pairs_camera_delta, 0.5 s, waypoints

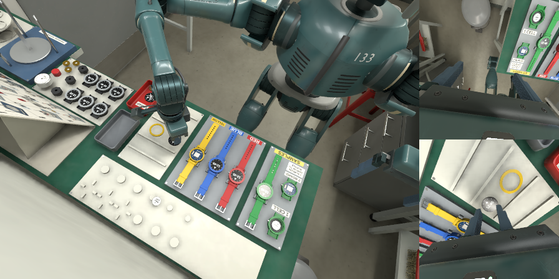R -106 -14 663, -7 46 89, -40 -83 39, 32. L 387 106 486, -9 46 88, -85 -49 17, 110. Base. Camera 622, 9 -46 -88

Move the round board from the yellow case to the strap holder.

R: position x=+44 y=+19 z=-32 rotation rx=-2.5 ry=+20.5 rz=+18.8 grip=-8 | L: position x=+0 y=+0 z=+0
